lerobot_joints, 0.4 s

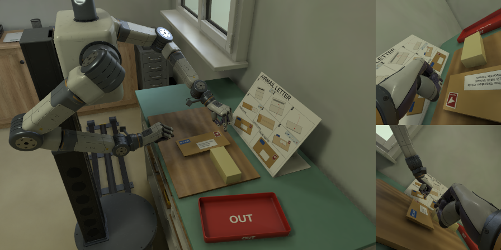R joints -56 -9 -11 120 -12 27 -3, 302 -109 107, 81 5 -58, 58 3 82, 0, tips 21 44 80, 17 48 125, 6 43 74, -10 40 66, -22 38 60. L joints 69 19 -111 80 -23 -8 101, 563 -92 73, 21 -36 -91, -45 79 -42, 0, tips 24 -46 82, 17 -50 125, 6 -44 75, -10 -39 71, -23 -39 61. Torso joints 791. Base. Camera 58 -1005 854, 27 76 -60, 95 -32 2
{"right_j1.pos": -55.9, "right_j2.pos": -9.2, "right_j3.pos": -10.6, "right_j4.pos": 119.5, "right_j5.pos": -12.0, "right_j6.pos": 26.6, "right_j7.pos": -3.0, "right_grip.pos": 0, "right_thumb_x.pos": 21.0, "right_thumb_y.pos": 44.3, "right_thumb_z.pos": 80.2, "right_index_x.pos": 17.1, "right_index_y.pos": 48.3, "right_index_z.pos": 124.7, "right_middle_x.pos": 6.1, "right_middle_y.pos": 43.5, "right_middle_z.pos": 74.3, "right_ring_x.pos": -10.3, "right_ring_y.pos": 39.8, "right_ring_z.pos": 66.5, "right_little_x.pos": -22.1, "right_little_y.pos": 38.4, "right_little_z.pos": 60.2, "left_j1.pos": 69.2, "left_j2.pos": 19.3, "left_j3.pos": -110.8, "left_j4.pos": 80.5, "left_j5.pos": -23.2, "left_j6.pos": -8.1, "left_j7.pos": 100.5, "left_grip.pos": 0, "left_thumb_x.pos": 23.6, "left_thumb_y.pos": -46.5, "left_thumb_z.pos": 82.1, "left_index_x.pos": 16.8, "left_index_y.pos": -50.0, "left_index_z.pos": 125.1, "left_middle_x.pos": 6.4, "left_middle_y.pos": -44.0, "left_middle_z.pos": 75.5, "left_ring_x.pos": -9.8, "left_ring_y.pos": -39.3, "left_ring_z.pos": 70.7, "left_little_x.pos": -22.6, "left_little_y.pos": -38.8, "left_little_z.pos": 61.4, "t1.pos": 791.3, "forward.pos": 0.0, "left.pos": 0.0, "turn_left.pos": 0.0}

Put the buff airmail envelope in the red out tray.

{"right_j1.pos": -55.9, "right_j2.pos": -9.2, "right_j3.pos": -10.6, "right_j4.pos": 119.5, "right_j5.pos": -12.0, "right_j6.pos": 26.6, "right_j7.pos": -3.0, "right_grip.pos": 14, "right_thumb_x.pos": 18.0, "right_thumb_y.pos": 25.3, "right_thumb_z.pos": 118.5, "right_index_x.pos": 18.1, "right_index_y.pos": 85.7, "right_index_z.pos": 128.8, "right_middle_x.pos": 5.1, "right_middle_y.pos": 57.5, "right_middle_z.pos": 109.4, "right_ring_x.pos": -10.3, "right_ring_y.pos": 39.7, "right_ring_z.pos": 66.6, "right_little_x.pos": -22.0, "right_little_y.pos": 38.4, "right_little_z.pos": 60.1, "left_j1.pos": 69.2, "left_j2.pos": 19.3, "left_j3.pos": -110.8, "left_j4.pos": 80.4, "left_j5.pos": -23.2, "left_j6.pos": -8.1, "left_j7.pos": 100.5, "left_grip.pos": 0, "left_thumb_x.pos": 21.7, "left_thumb_y.pos": -44.1, "left_thumb_z.pos": 80.2, "left_index_x.pos": 16.8, "left_index_y.pos": -48.0, "left_index_z.pos": 124.1, "left_middle_x.pos": 6.6, "left_middle_y.pos": -43.9, "left_middle_z.pos": 75.1, "left_ring_x.pos": -9.9, "left_ring_y.pos": -40.6, "left_ring_z.pos": 66.3, "left_little_x.pos": -22.2, "left_little_y.pos": -38.7, "left_little_z.pos": 59.2, "t1.pos": 791.3, "forward.pos": 0.0, "left.pos": -0.1, "turn_left.pos": 0.0}
